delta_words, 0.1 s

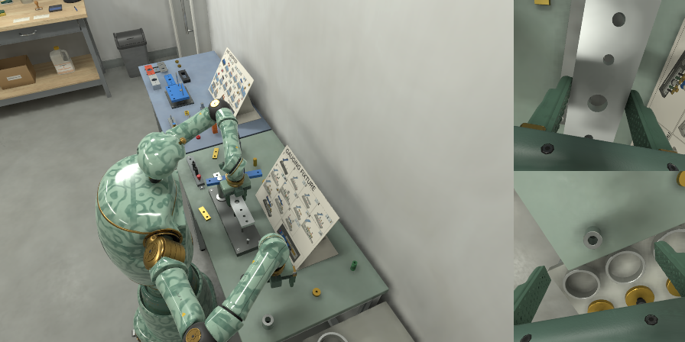R 33 1041 513, 0 100 -1, 98 0 20, 110. L -101 1088 907, -3 100 6, 92 1 39, 56. Base. Camera 1252, -1 71 70, 100 2 0

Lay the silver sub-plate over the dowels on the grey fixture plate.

R away 1 L down 19 near 8 tipaway 0 close 10
